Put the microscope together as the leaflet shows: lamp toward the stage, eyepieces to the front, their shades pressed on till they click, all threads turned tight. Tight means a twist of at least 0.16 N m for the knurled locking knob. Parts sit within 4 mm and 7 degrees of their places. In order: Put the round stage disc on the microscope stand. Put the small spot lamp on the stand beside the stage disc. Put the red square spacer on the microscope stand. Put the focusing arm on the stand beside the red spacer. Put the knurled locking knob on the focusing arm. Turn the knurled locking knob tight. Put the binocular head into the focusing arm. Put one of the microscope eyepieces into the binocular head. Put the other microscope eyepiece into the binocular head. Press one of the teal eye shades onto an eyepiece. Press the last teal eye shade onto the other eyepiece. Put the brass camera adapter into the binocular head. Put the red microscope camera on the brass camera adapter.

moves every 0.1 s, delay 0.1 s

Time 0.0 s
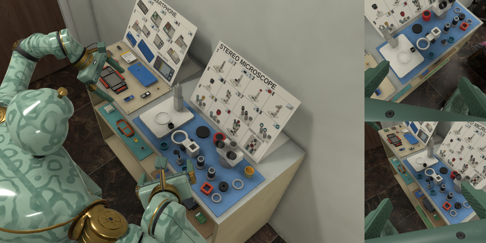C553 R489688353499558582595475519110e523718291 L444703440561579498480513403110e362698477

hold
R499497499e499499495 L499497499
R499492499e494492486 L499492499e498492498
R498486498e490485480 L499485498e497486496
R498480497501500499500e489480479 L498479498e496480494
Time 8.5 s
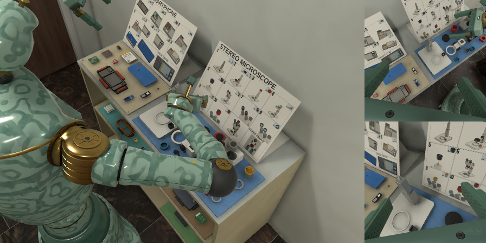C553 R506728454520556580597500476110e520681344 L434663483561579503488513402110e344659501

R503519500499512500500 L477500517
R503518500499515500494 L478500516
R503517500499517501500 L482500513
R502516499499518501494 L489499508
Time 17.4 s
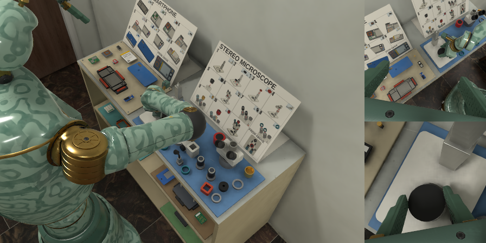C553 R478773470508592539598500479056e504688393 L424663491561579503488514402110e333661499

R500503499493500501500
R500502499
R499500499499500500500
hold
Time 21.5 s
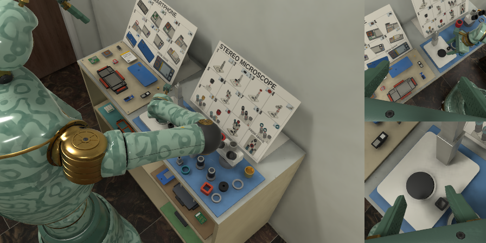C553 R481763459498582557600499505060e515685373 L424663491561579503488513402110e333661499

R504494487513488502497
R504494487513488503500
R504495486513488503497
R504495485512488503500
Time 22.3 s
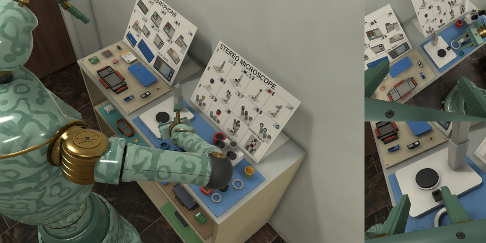C553 R485759446466557575591499541045e520684350 L424663491561579503488514402110e333661499

R508495474505484503493
R510496470500484501500e504479496
R513498465495486498493e504478493
R515500462490492494500e503475489
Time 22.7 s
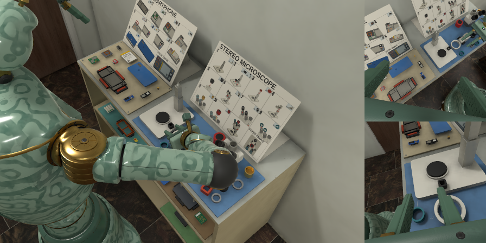C553 R490757433450555567580499560031e522675347 L424663491561579503488514402110e333661499

R517502461488497491497e502474485
R518503461489499492500e500480481
R517507462492500494500e499488478
R511512473e498502483
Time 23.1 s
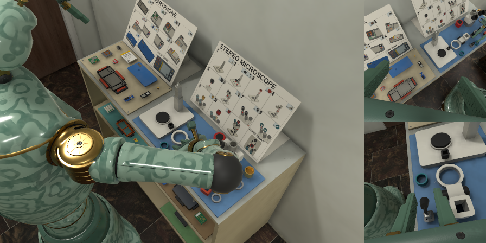C553 R497759416455569556578500563028e522667338 L424663491561579503488514402110e333661499

R505516486498500499500e498512491
R502511495
R500504499
hold
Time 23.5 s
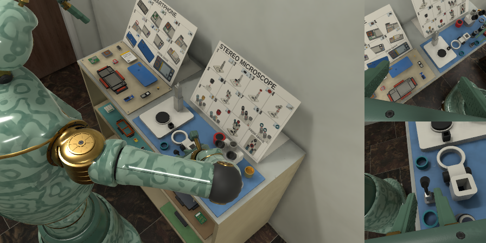C553 R498764413456571555578500563028e521670335 L424663491561579503488514402110e333661499

hold
R497509503500501500500
R494518507e499518506
R494521508
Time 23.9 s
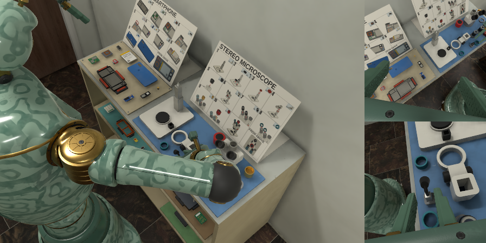C553 R497767414456571555578500562028e521674337 L424663491561579503488514402110e333661499

R495519506
R496515505
R497512503
R498507502
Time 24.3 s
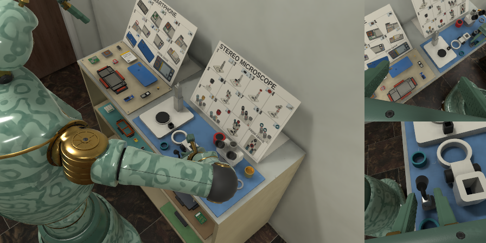C553 R495775417456571555578500562028e520680340 L424663491561579503488514402110e333661499

hold
hold
R500499500500501500472
hold
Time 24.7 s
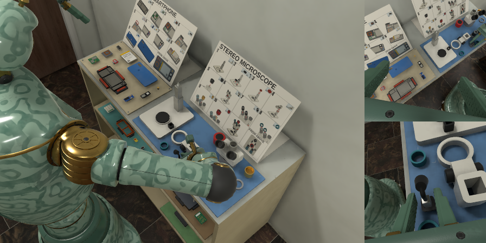C553 R495775417456571556579500562013e520681341 L424663491561579503488514402110e333661499

hold
hold
R500498499
R500492499
R500485500
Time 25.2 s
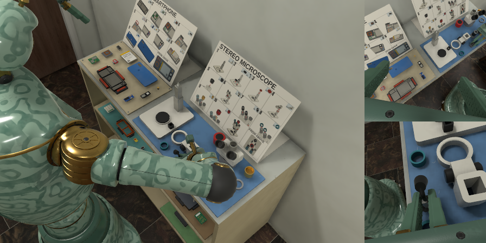C553 R495775417456571556579500561011e520680340 L424663491561579503488514402110e333661499

R500480500
R499479500
R499486500
hold
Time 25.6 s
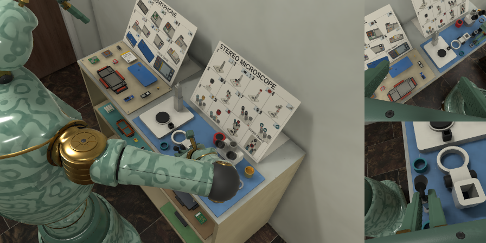C553 R495767417457571556579500561011e521674338 L424663491561579503488514402110e333661499

hold
hold
R499490503e500497496
R497481509e500494496
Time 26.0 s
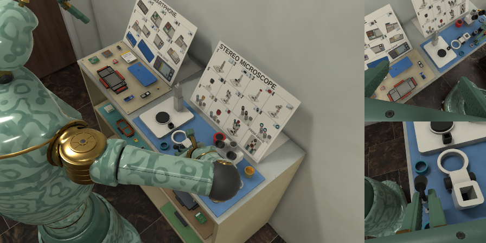C553 R495765418456571556579500561011e521673338 L424663491561579503488514402110e333661499

R494480523501500501500e501496507
R492484536502500501500e502499524
R490490544502500501500
R489494548502500501500
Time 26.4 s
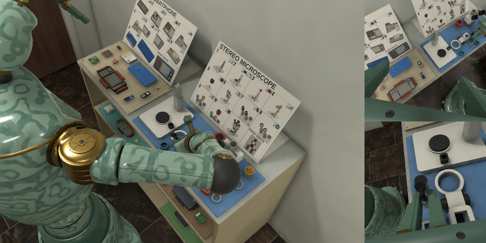C553 R492758431455569557579500562011e522672346 L424663491561579503488514402110e333661499

R488498549502500502500
R489501548502500502500
R490507542502500501500
R492513535
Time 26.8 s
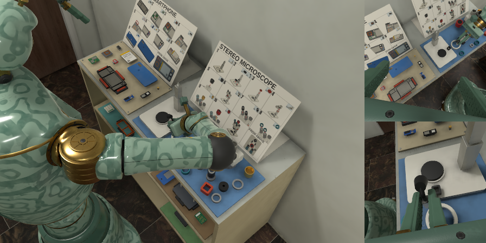C553 R487759451453567558578501562011e520678363 L424663491561579503488514402110e333661499

R495516522
R497516510501501500500
R499510502
hold
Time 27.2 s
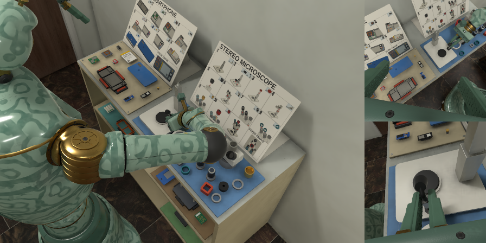C553 R486765458453566559579501562011e517684369 L424663491561579503488514402110e333661499

hold
R500500499
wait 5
R500500499
R500502499
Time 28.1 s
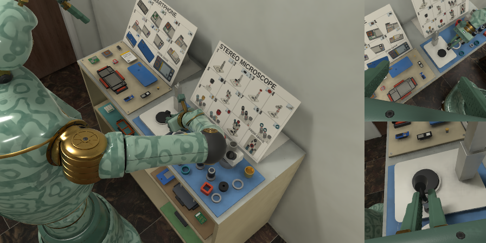C553 R486765457453566559579501562011e517684368 L424663491561579503488514402110e333661499

R500504499
R500505500
R500505500
R500505500
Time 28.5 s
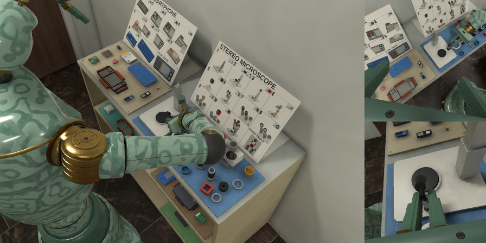C553 R486767457453566559579501562011e516686369 L424663491561579503488514402110e333661499

R500504500
R500505499
R500506499
R500505499
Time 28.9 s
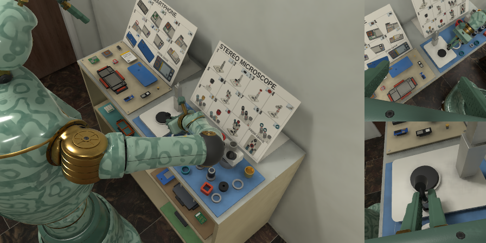C553 R486769457453566559579501562011e515688369 L424663491561579503488514402110e333661499

R500505499
R500505499
R500503499
R500501499
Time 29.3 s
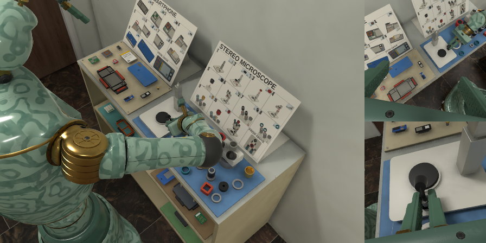C553 R486771457453566559579501562011e515690369 L424663491561579503488514402110e333661499

hold
hold
R500501499500500500510
hold
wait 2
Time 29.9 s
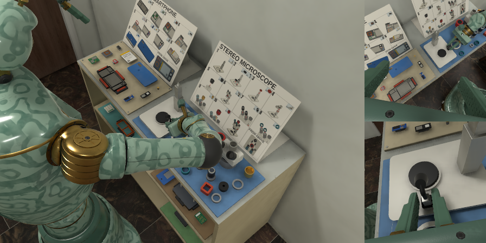C553 R486772457453566559579501562021e515690369 L424663491561579503488514402110e333661499

R501494498
R504483495
R508476487500502500500
R512475477501506500500
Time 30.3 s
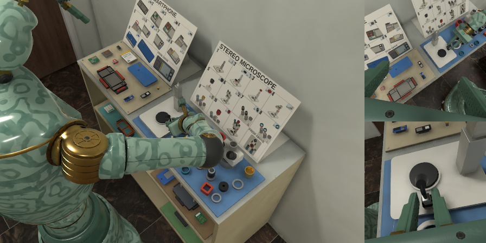C553 R487767456454566559579500561021e517685365 L424663491561579503488514402110e333661499

R514480470501510501503
R514487468501514501500
R513493470501517501503
R512496472501517501500
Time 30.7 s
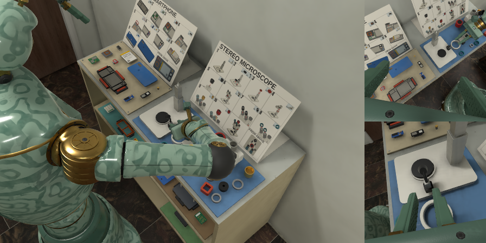C553 R493760443464565567588500547027e521678349 L424663491561579503488514402110e333661499

R512497473502517501504
R512498474502517501500
R512499474501517501503
R511499475501517500500e495503470
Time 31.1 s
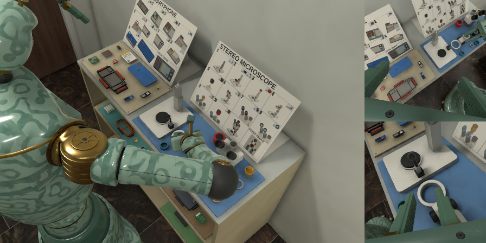C553 R498759432482563576597501522034e520676336 L424663491561579503488514402110e333661499

R511499476502518500503e493506470
R511500476502518500500
R511499476502517500504
R511500474501517500500
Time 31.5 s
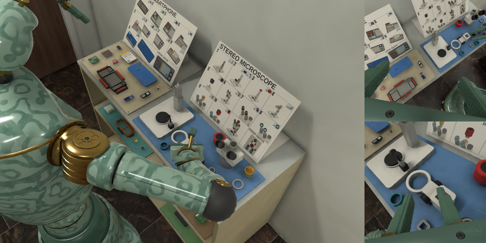C553 R503759421503561579600501496041e517678324 L424663491561579503488514402110e333661499

R512500474502518499503
R512500474502518499500
R512500473502517499504
R513500472501517499500
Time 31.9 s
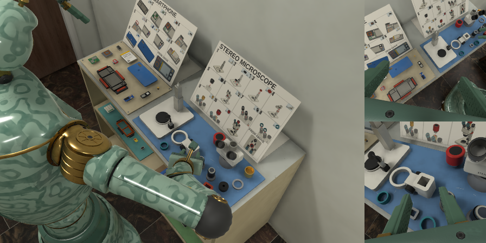C553 R509759410524559577595501470048e514678316 L424663491561579503488514402110e333661499

R513501470501518499505
R514502467502518499500
R516505465502516499500
R517508464501513500500
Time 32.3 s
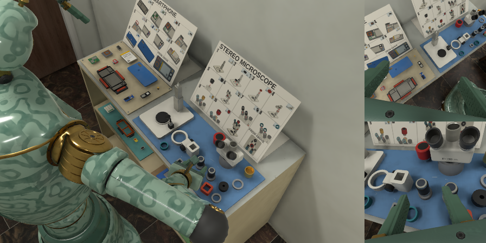C553 R515760396543557569584501446053e511677311 L424663491561579503488514402110e333661499

R515511470500509500500
R513515482
R508514493
R503507498
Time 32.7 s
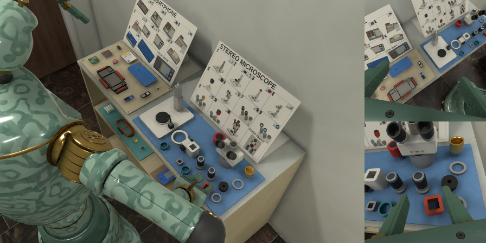C553 R521766386550557565578501438053e511678310 L424663491561579503488514402110e333661499

hold
hold
hold
R503509504
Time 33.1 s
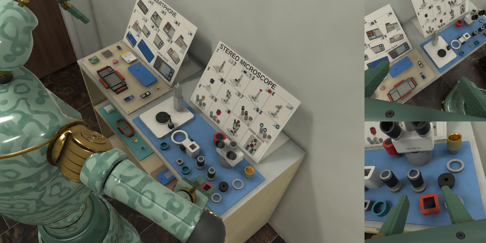C553 R521767385550557565578501438053e511678310 L424663491561579503488514402110e333661499

R506518507500501500500
R507521509e506515519
R506519508
R505515507
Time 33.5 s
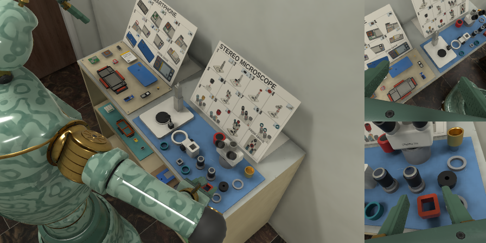C553 R524774388551557564578501437053e513684317 L424663491561579503488514402110e333661499

R503511504
R501506502
hold
hold
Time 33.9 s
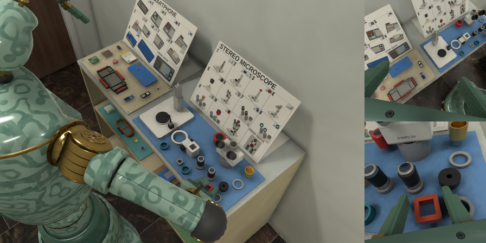C553 R525778390551557564578501437053e513686319 L424663491561579503488514402110e333661499

hold
R500500499500500500460
R500500500500500500460
R500500500500500500462
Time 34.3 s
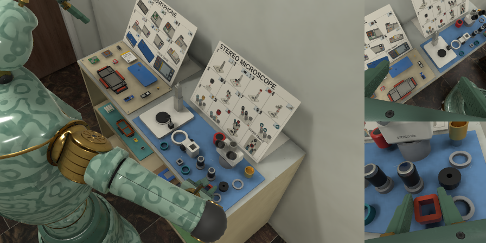C553 R525778390551557564578501437036e513686319 L424663491561579503488514402110e333661499

hold
R500496500
R500490500
R500485500
R499482500
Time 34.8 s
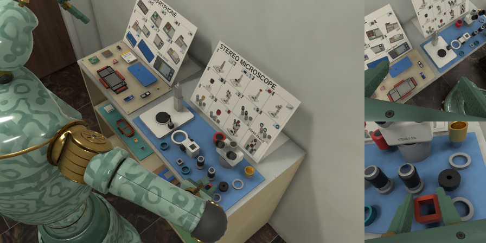C553 R525776390551557564578501437036e513684317 L424663491561579503488514402110e333661499

R500484500
hold
R500498500
hold
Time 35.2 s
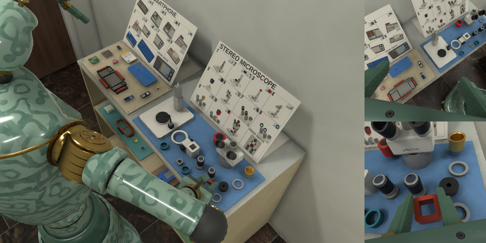C553 R525771390551557564578501437036e513681315 L424663491561579503488514402110e333661499

hold
R499490503
R497480509
R495472518500501500500
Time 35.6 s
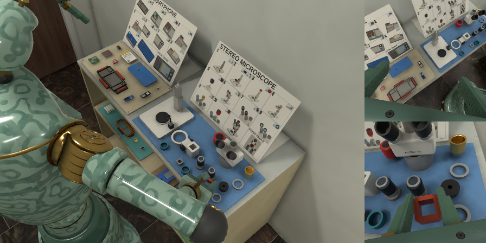C553 R524767392551557564578501437036e512679313 L424663491561579503488514402110e333661499

R492469527500502500500
R490469535500503500500
R489471539500503500500
R488473541500503499500
